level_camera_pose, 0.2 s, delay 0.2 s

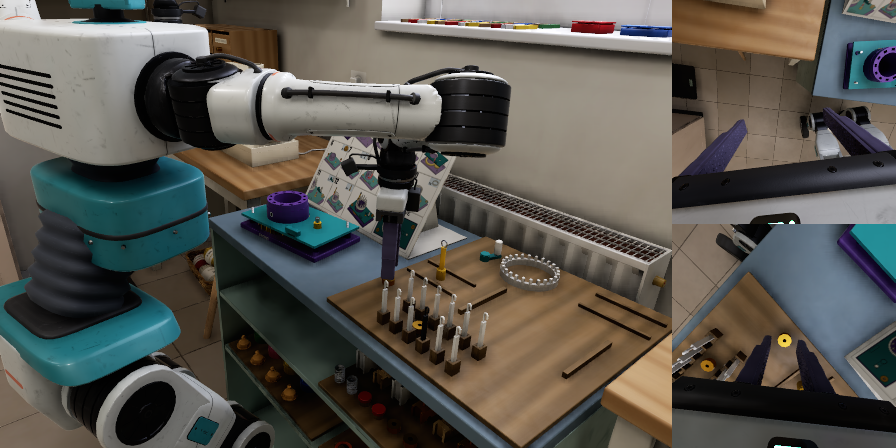R 109 464 838, 0 100 0, 24 0 97, 42. L -389 229 1255, 0 100 0, 79 0 -61, 128. Base. Camera 1236, 1 41 91, 100 -1 0
R527616460500600500524500597042 L403557564500600500579500439128 B500500500

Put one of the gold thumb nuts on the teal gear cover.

R527619460500600500524500597042
